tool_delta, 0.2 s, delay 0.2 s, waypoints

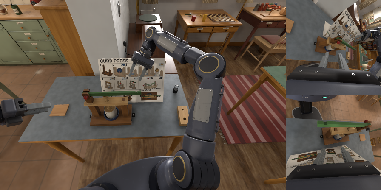R -41 462 517, -43 82 -37, -90 -44 6, 52. L -394 419 280, 55 59 59, 71 -71 4, 30. Base. Head -17 50. Camera 711, 0 77 64, 100 0 0

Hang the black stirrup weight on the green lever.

R471408451517484516500 L500499500499501501500 B500500500 E502500
